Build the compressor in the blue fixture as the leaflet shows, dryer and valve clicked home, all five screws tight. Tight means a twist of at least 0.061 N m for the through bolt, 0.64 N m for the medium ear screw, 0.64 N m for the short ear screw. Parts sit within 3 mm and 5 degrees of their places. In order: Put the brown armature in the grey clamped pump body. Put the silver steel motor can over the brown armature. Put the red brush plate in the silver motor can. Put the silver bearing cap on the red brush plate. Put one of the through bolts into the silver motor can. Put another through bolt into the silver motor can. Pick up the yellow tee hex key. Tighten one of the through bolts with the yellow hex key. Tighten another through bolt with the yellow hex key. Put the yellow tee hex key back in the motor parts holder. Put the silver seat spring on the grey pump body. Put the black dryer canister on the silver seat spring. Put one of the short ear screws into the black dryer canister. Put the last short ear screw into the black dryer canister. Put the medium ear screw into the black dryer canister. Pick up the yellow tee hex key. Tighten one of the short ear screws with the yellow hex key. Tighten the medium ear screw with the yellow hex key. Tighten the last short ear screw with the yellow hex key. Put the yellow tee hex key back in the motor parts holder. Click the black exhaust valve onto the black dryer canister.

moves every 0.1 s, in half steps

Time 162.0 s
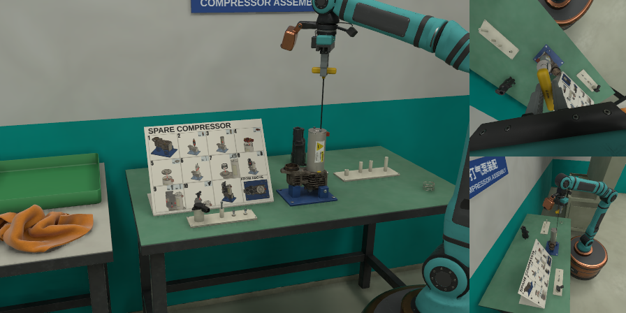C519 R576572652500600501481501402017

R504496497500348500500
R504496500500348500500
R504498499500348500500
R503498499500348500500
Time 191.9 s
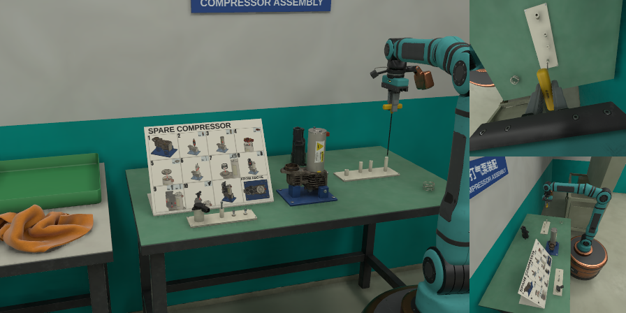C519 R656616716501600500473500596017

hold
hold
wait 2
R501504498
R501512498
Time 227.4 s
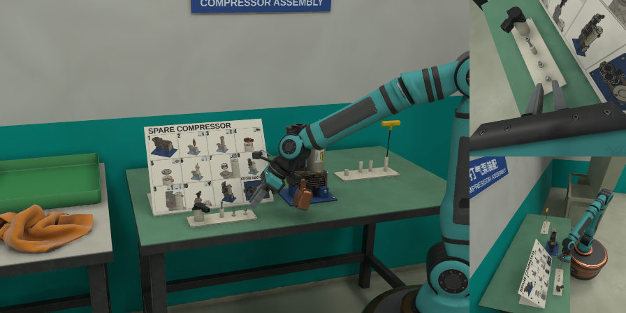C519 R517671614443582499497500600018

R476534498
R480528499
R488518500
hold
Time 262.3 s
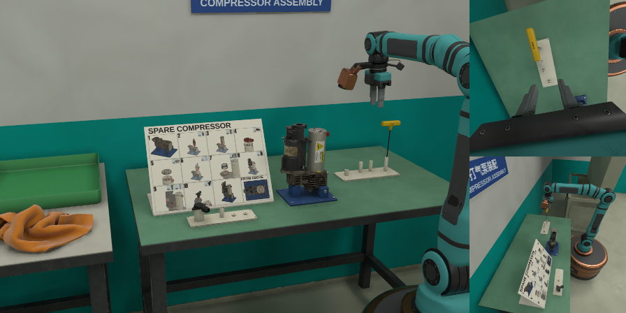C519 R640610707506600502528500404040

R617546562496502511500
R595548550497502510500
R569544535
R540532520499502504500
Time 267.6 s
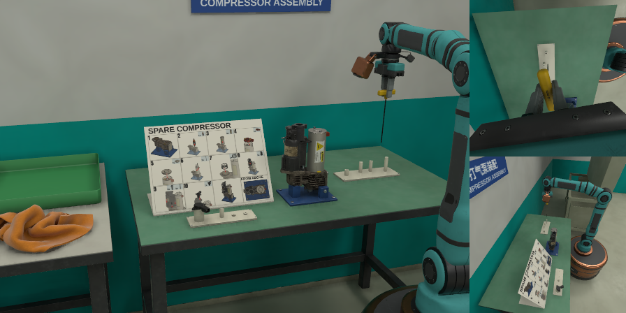C519 R645601712499600499549499413017

R382466441500426500500
R380472442500424500500
R380476440500424500500
R378480440501424501500
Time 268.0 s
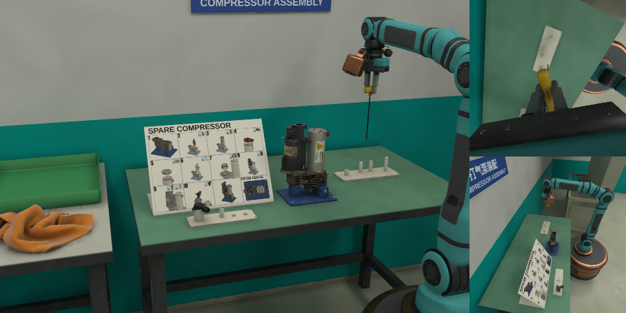C519 R627597703501600499579499438017

R378482438500424503500
R378484438499426503500
R379486437499426503500
R380490437501426502500
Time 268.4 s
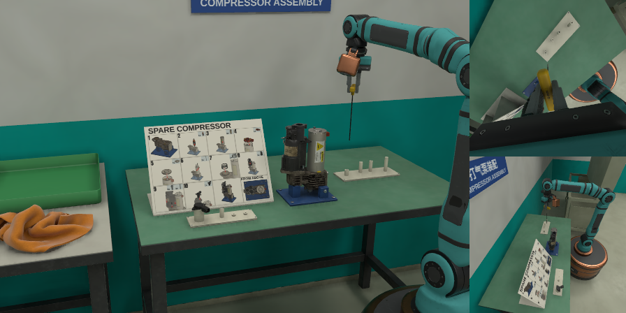C519 R609594694501600499596499474017

R378492434501426502500
R379494433500428500500
R379496430500428500500
R380500428500430502500
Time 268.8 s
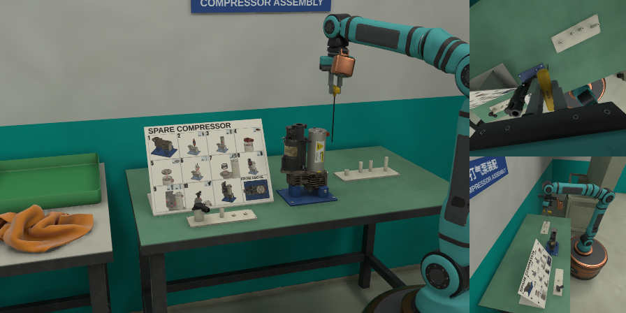C519 R590593685501600500599499512017

R380504427500430502500
R382506425500434502500
R383512420499438502500
R387518418499442502500
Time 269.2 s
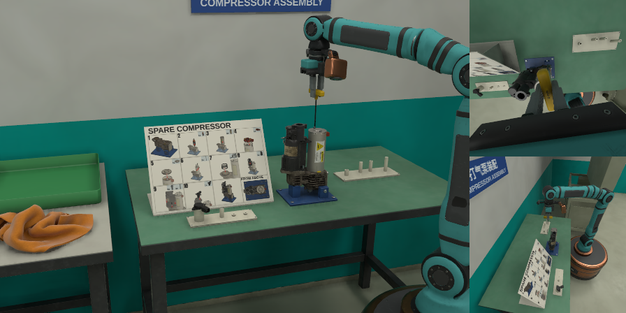C519 R572595674501600501589499546017

R406524421499454502500
R428526431499468502500
R454530452
R477532471499492502500
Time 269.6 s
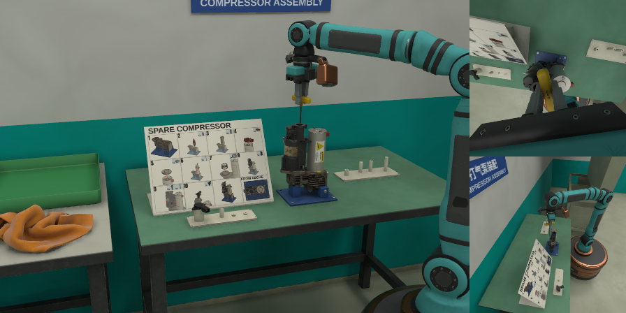C519 R559599663500600501577499564017

R490526487
hold
hold
hold
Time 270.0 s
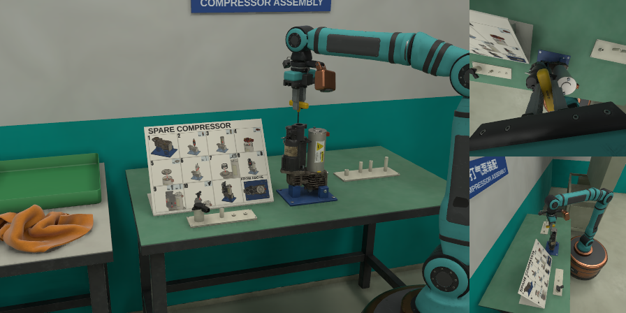C519 R557602661500600500576500565017

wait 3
R506498500
hold
hold
R504496501
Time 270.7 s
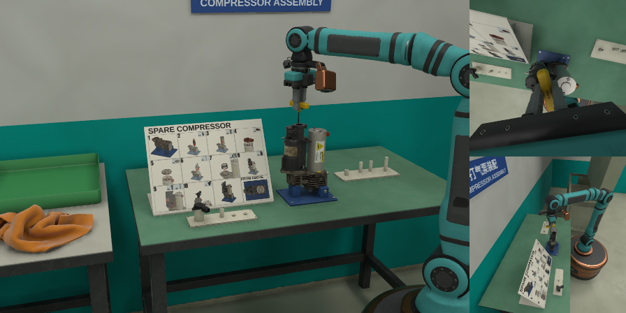C519 R558602661500600500576500565017

hold
hold
R503504500
R503510497
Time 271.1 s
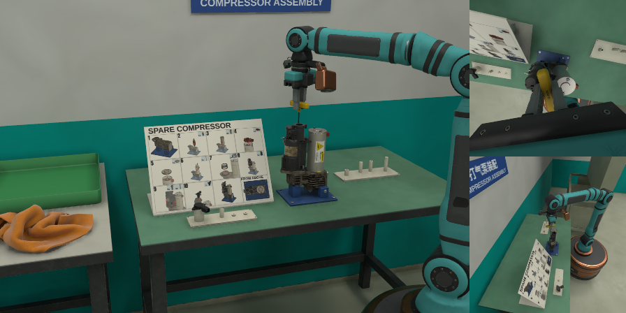C519 R558602662500600500576500565017

R503512497
hold
hold
R503500500
hold
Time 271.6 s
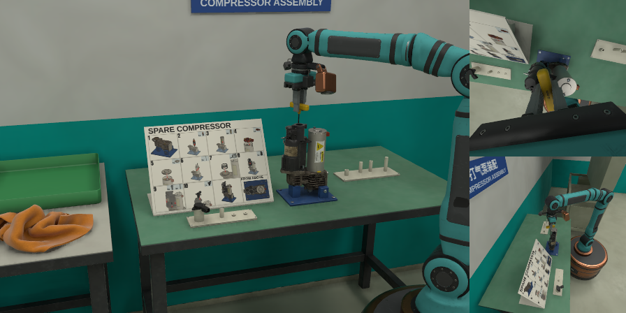C519 R558604661499600500576500565017

hold
R503500500498546499500
R503500500498592499500
R503500500498632499500
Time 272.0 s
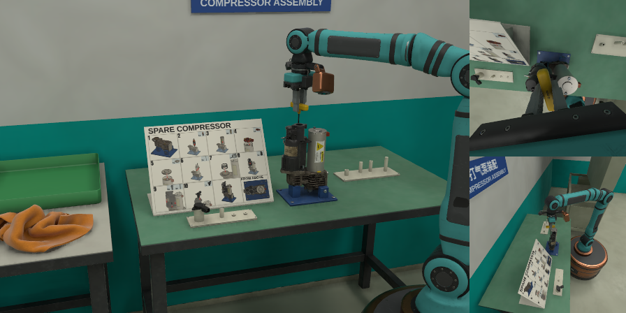C519 R558604662500600500586500551017

R503500499500646500500
R503500499500650500500
R502500498500650500500
R502500500500652500500
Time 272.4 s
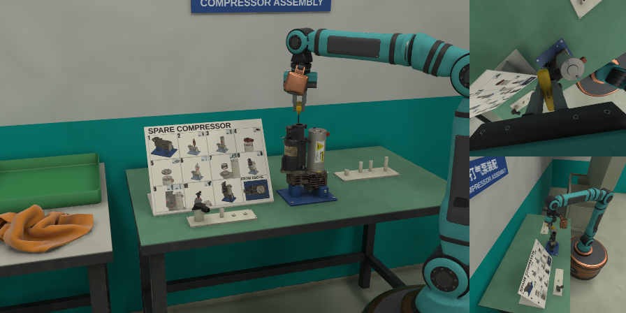C519 R558604662500600500597500476017

R502500500500652500500
R504500498500652500500
R503500498500650500500
R504500498500650500500
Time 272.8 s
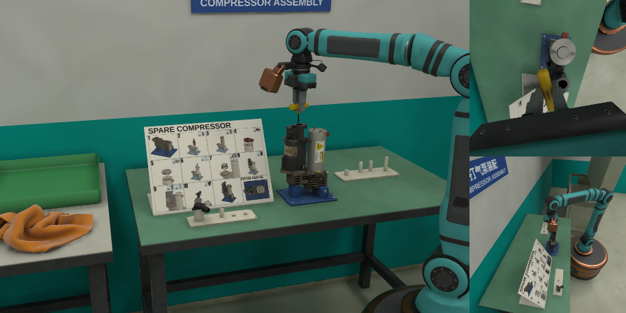C519 R558604662500600500550500413017

R503500499500650500500
R503500499500652500500
R502500498500652498500
R502500498502652498500
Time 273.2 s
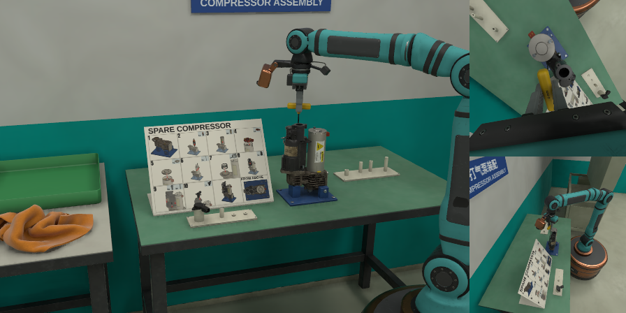C519 R558604662500600499473499404017

R501500498502650499500
R502500499502650499500
R502500499502650499500
R501500498501652498500
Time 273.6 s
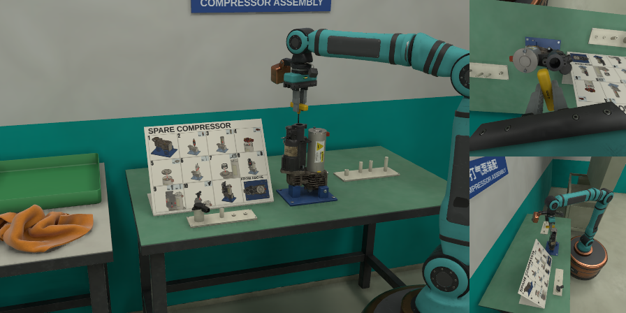C519 R558604662500600500412500452017

R501500498501652498500
R503500499501652498500
R502500500500652500500
R502500500500650500500
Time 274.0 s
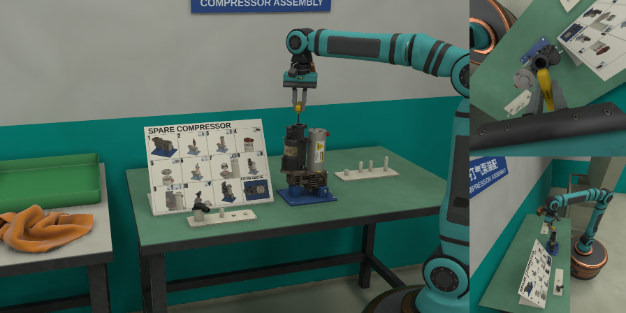C519 R558604661500600500405500530017

R502500499499650498500
R502500499499650498500
R502500499499652498500
R503500500500652500500
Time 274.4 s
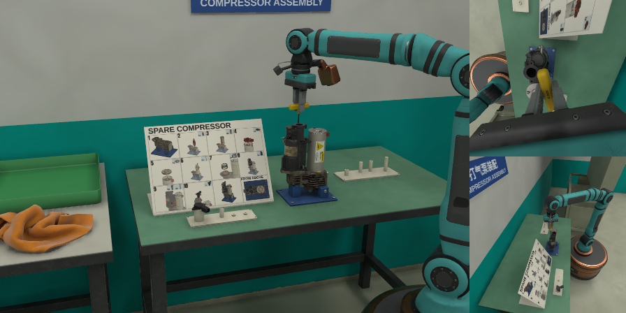C519 R558604662500600500455500589017

R503500499500654500500
R502500501500652500500
R502500500498618500500
R502500500500574498500
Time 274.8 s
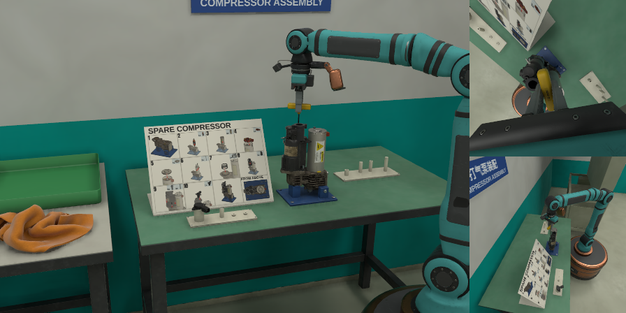C519 R558604662500600500531500595017

hold
R502500499500512500500
hold
hold
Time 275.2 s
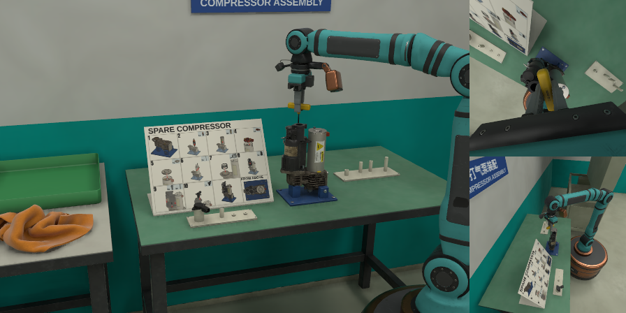C519 R558604662500600500544500590017

R502498499
R502496499
R504492498
R504486498500494500500
R504486498500456500500
R504486498500412500500
